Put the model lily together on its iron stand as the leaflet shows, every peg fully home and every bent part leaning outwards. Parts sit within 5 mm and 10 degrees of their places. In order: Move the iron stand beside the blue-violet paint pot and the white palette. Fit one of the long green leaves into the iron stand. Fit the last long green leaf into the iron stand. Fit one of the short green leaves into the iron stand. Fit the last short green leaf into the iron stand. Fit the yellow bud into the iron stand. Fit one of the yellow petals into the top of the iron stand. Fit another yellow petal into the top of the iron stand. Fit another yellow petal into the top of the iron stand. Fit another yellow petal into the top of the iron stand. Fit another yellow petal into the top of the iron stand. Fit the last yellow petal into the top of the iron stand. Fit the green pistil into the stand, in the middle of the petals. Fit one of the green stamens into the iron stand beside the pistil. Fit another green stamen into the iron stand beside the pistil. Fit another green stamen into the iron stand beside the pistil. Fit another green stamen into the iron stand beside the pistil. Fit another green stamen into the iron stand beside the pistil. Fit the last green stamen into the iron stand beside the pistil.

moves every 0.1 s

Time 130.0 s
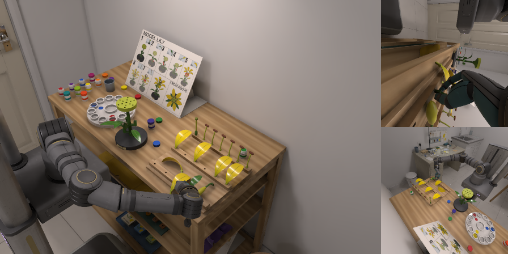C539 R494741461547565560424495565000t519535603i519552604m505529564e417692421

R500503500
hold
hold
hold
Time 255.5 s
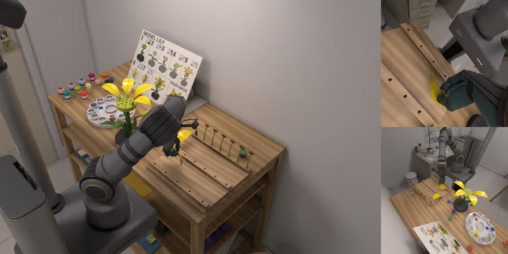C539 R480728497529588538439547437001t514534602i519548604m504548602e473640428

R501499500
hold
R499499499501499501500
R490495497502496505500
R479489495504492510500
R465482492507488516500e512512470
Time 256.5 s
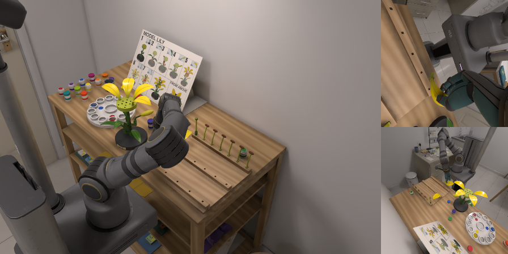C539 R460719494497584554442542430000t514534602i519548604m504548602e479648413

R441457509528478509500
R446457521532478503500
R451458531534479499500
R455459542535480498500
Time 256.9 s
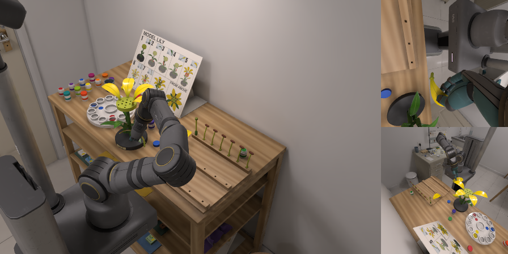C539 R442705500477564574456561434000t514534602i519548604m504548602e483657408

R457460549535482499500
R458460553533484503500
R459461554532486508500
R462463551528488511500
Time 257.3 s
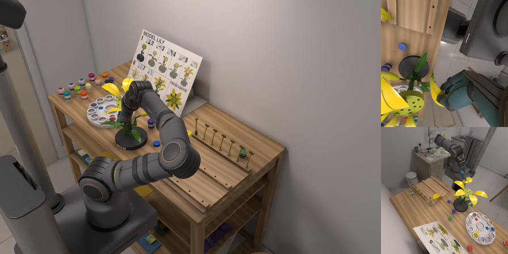C539 R429692516462535586466581452000t514534602i519548604m504548602e486659418

R466468545525490513500
R473477536519493512500
R480488526514495510500e505513522
R488500516509497507500
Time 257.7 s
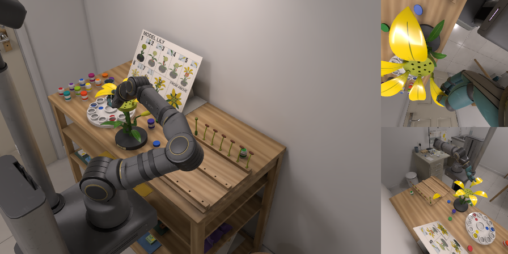C539 R419683529452510587459586468000t514534602i519548604m504548602e489664428

R494509508
R497510503
hold
hold
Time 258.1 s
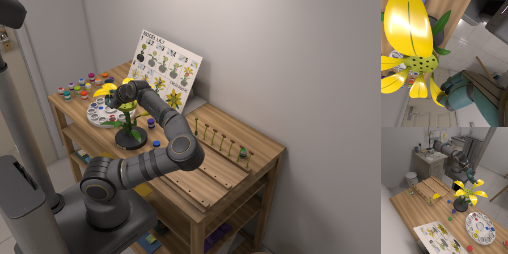C539 R417685531450504587457585471000t514534602i519548604m504548602e490666430

hold
hold
R502502501
R502503501500500499500
R502505501
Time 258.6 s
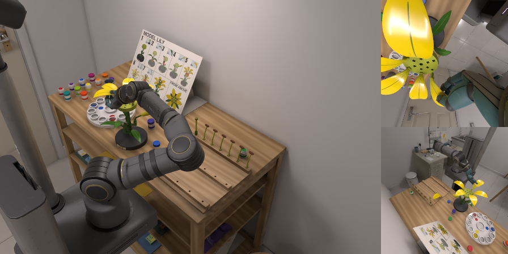C539 R417686531450504587457586471000t514534602i519548604m504548602e490666430

R501505501
R501505500
R501505500
R501505500
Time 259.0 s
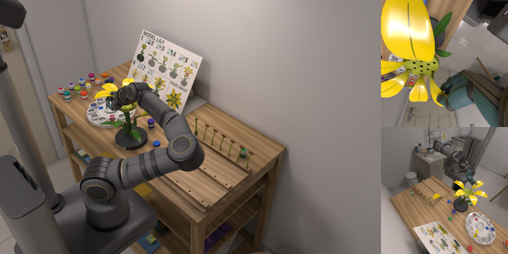C539 R418688531450504587458586471000t514534602i519548604m504548602e490666430

R501505500
hold
hold
hold
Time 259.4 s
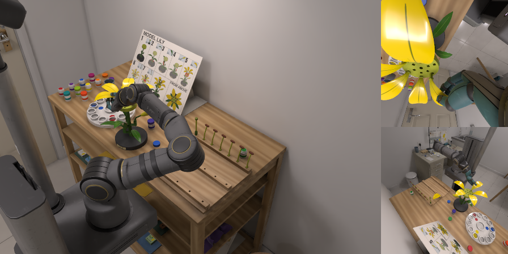C539 R418689531450504587458586471001t513534602i519547603m504548602e490666430

hold
R501497500
R500493500
hold
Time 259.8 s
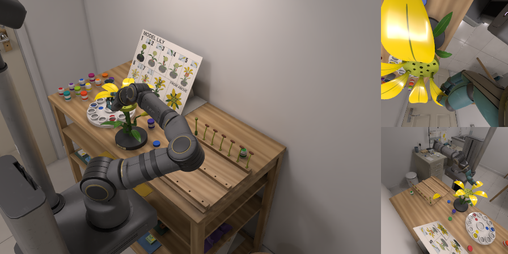C539 R418688531450505587458586471001t514534602i519547603m504548602e490666430

R500495500
hold
hold
hold
R501499499500500502500
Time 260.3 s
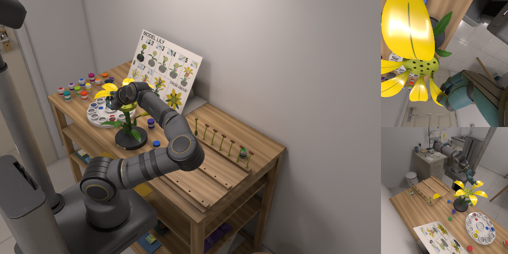C539 R417687531450505587458586471001t514534602i519547603m504548602e490666430

R500499499499500504500
R500501499
R500503499
R501505499
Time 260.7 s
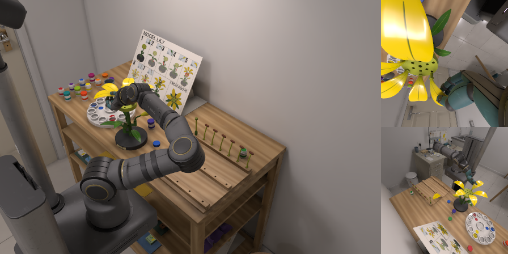C539 R417688531450504587455584470001t514534602i519547603m504548602e490667430

R501505499
hold
hold
hold
hold
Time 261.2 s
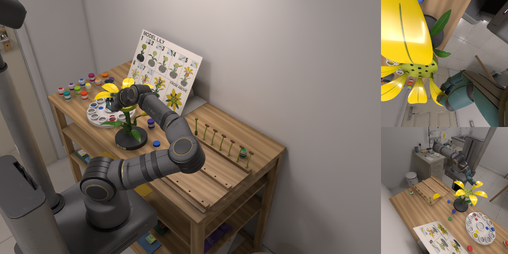C539 R417689531450504587455584470001t514534602i519547603m504548602e490668430

R500502500
R500504500
R500506500
R501507500
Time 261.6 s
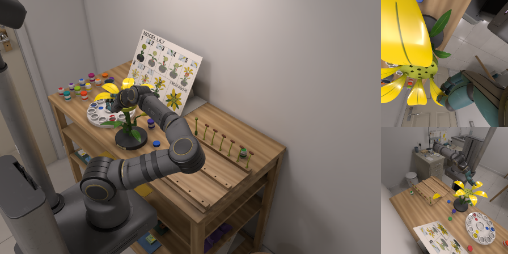C539 R417690531450504586455584470001t514534602i519547603m504548602e490668430

R501507500
R501507500
hold
hold
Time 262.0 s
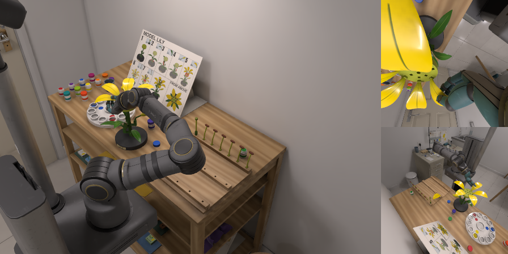C539 R417692531450504587455584470001t514534602i519547603m504548602e491669430

hold
hold
Rt500494500i499503500m500503500
Rt501495500
Rt502495500i499503500m501503500
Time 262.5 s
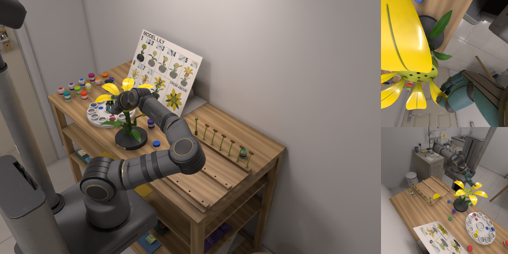C539 R417692531450504587455584470006t514531602i518549603m504550602e491669430

Rt500494501i500503500m501504500
Ri500505500m500505501
Rt498497501i500504501m499503502
Ri500501501
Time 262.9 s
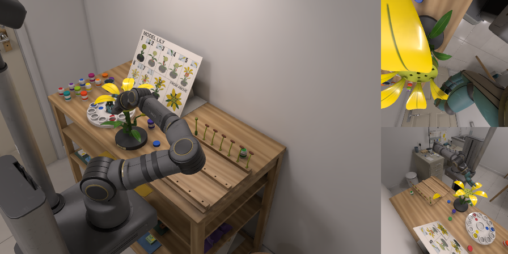C539 R417692531450504587455584470017t514525603i518554604m504555604e491669430

Rt499499501
Ri500499501m499500501
Ri500500501
Ri500501501
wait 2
R505499491
R510498483
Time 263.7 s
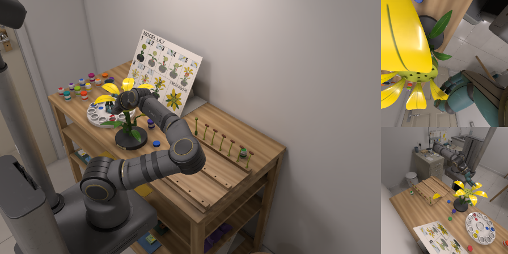C539 R418692531450504587455584470018t513525604i518554606m503555605e491669429

R514494475
R515488474501500500500
R514477480502500499500
R513468491504501497500
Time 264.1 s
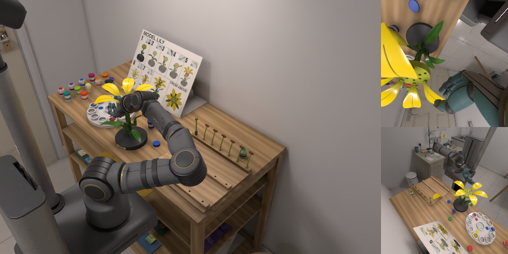C539 R422689523450503587455584471018t513525604i518555606m503555605e491672420

R514467506509502492500
R516471520514504487500
R519477531519505481500e491473506
R520481538523505478500e489469508
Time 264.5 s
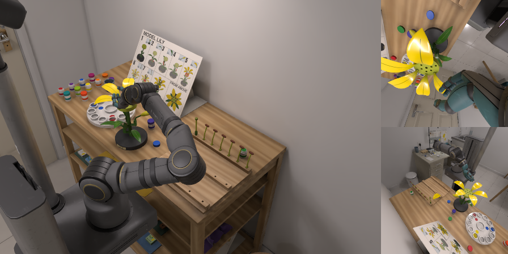C539 R427680527453498588465592483018t513525604i518555606m503555605e490667420

R521482541526505476500e488469509
R520481542528504475500e486469510
R517479541529503475500
R516477540529502476500
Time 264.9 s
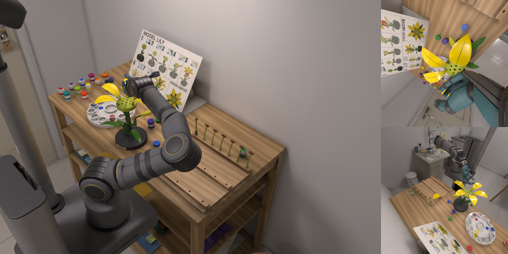C539 R433674540455486588490599511018t513525604i518555606m503555605e486658423

R513476537528501477500
R511476535527500479500
R510479533525498481500e462453515
R510482530523496483500e453450518
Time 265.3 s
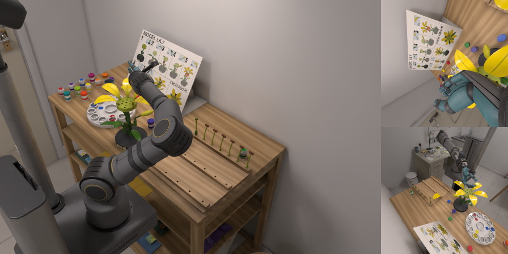C539 R436666551450472582513591539018t513525604i518555606m503555605e479647428

R514486529521495484500
R519490528520493485500
R525498526517491486500
R530509523513489486500
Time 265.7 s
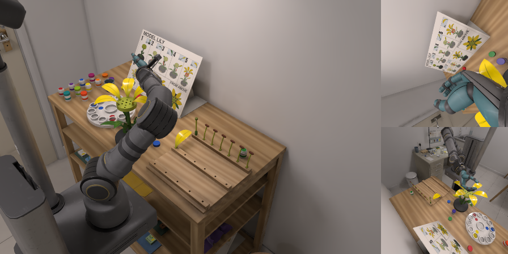C539 R441662560439465571524577559018t513525604i518555606m503555605e471640435

R534521516508487486500
R537532509503486485500
R541542499499484484500
R544550491495483482500
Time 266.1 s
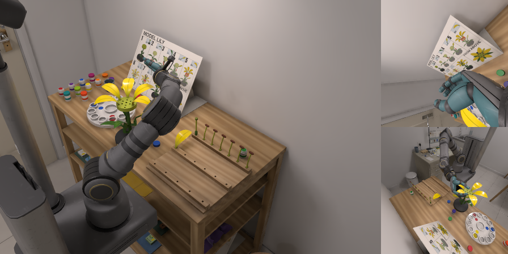C539 R451670564425471559526569567018t513525604i518555606m503555605e473643443

R545555481491482481500
R545558473488483481500
R545557466486483482500
R545556461484484483500
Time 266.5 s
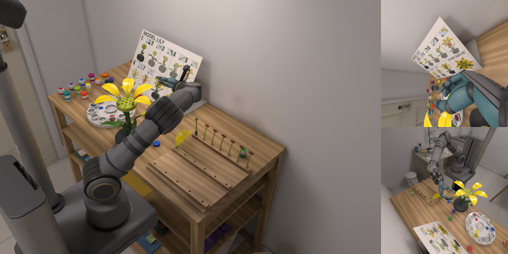C539 R465689556411493545528571565018t513525604i518555606m503555605e475647447

R545554457483485484500
R544551453481486484500
R543548450480487486500
R543544447480487487500
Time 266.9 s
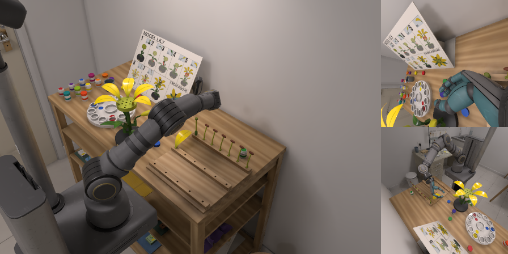C539 R478706542406515530530578555018t513525604i518555606m503555605e476650449

R542540447480488489500
R539536447480490490500
R534531452482491492500
R528524459484493493500
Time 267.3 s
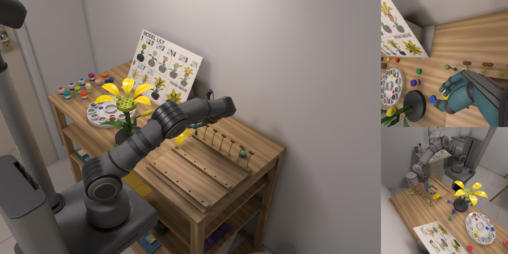C539 R490719525406530515534585541018t513525604i518555606m503555605e478653449

R518516473
R510508485
hold
hold
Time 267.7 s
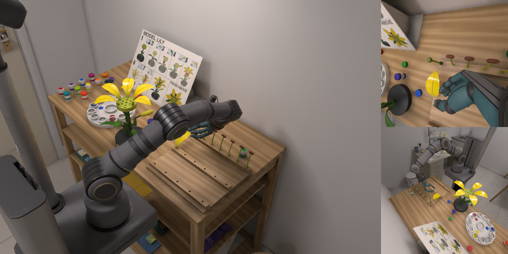C539 R495723518407535508535587535018t513525604i518555606m503555605e479655450

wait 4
R499500500
hold
hold
hold
R499511500
R498523500
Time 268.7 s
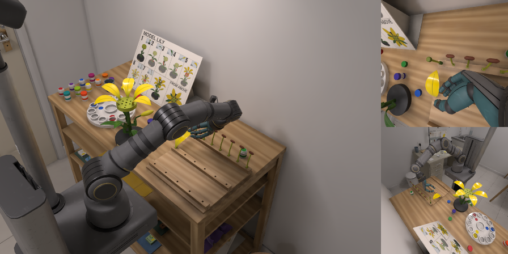C539 R495723518407535508535587535018t513525604i518555606m503555605e479655450

R494530502500500499500
R490529504
R485521507
R481514508
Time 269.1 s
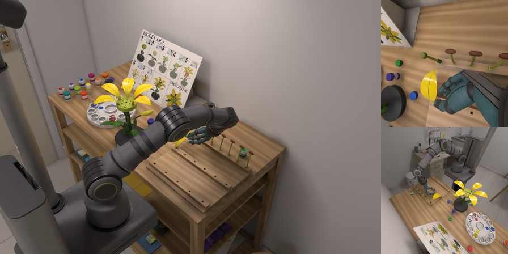C539 R492732519407535508536587535018t513525604i518555606m503555605e480657451

R480508509
R481505508
R484503507
R487502506
